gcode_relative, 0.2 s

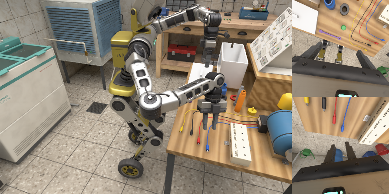R 408 -411 135, 3 -35 -94, 96 27 -6, 31. L 400 -52 286, 0 0 -100, 0 -100 0, 110. Base. Camera 233 -1038 727, -14 80 -59, 99 16 -1

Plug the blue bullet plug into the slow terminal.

T1 G91 G1 X9.7 Y-4.1 Z-31.4 A-2.3 B-2.7 C-11.6 S30.9
